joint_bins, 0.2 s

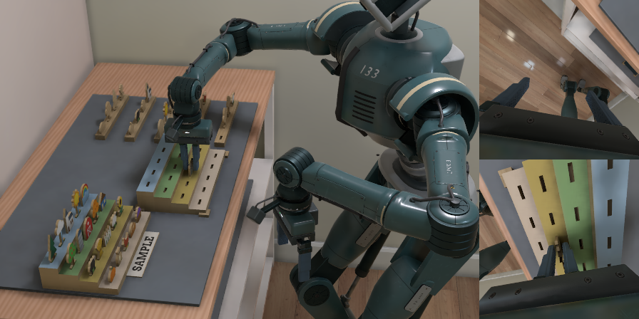R joints 73 49 -82 102 79 -88 -12, 458 -221 61, -1 1 -100, 90 -43 -1, 15. L joints 79 69 -79 124 -93 93 -126, 369 282 130, 0 0 -100, 0 -100 0, 110. Torso joints 369. Base. Camera 799 1442 1129, -23 -82 -53, -96 29 -2

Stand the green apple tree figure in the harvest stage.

129 128 129 128 129 127 128 37 128 128 128 128 128 128 128 255 128 128 128 128
